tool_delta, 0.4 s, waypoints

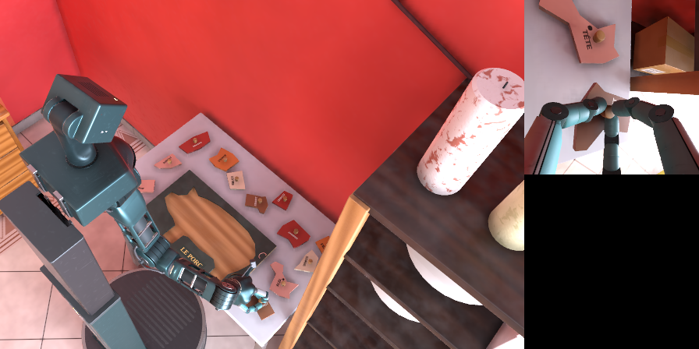R 124 1664 514, 63 77 -5, 31 -31 -90, 10, tips 0 -16 151, 8 5 149, -13 8 151. Base. Camera 1736, 7 86 51, 100 -8 0

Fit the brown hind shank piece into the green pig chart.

R494467476483487526490t500509496i495497497m511493494 B500500500
